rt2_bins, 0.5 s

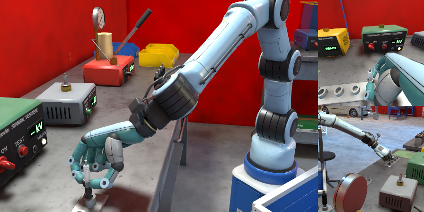R 158 794 49, -24 54 -81, 91 41 1, 7, tips 21 37 128, 22 71 130, 8 54 75, -12 51 67, -26 50 61. Camera -372 990 434, 76 -54 -35, -58 -81 0

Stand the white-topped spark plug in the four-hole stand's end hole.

0 128 129 121 129 130 128 255 128 128 128 128 127 128 128 127 129 128 127 128 128 127 129
